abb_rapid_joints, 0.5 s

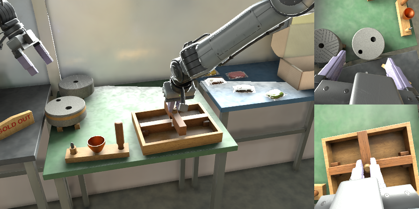R joints -56 26 -26 113 25 -27 16, 112 -226 819, 46 1 -89, 0 -100 -1, 19. L joints 57 58 -94 105 -54 4 15, 324 205 940, -21 -45 -87, -90 43 0, 94. Torso joints 597. Base. Camera -728 40 1346, 84 -20 -51, -25 -97 -2
T_ROB_R: MoveAbsJ [-55.7,25.8,-26.0,112.9,25.4,-27.2,16.5], vmax, fine, tool0;
T_ROB_R: g_MoveTo 18.8;
T_ROB_L: MoveAbsJ [57.3,57.7,-94.4,105.1,-54.0,4.1,15.4], vmax, fine, tool0;
T_ROB_L: g_MoveTo 94.0;
Set_torso [596.9];
Set_base [0.0,0.0,0.0];

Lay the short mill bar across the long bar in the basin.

T_ROB_R: MoveAbsJ [-55.0,25.4,-26.1,111.7,25.4,-27.3,16.3], vmax, fine, tool0;
T_ROB_R: g_MoveTo 7.8;
Set_base [-0.2,-0.2,0.0];
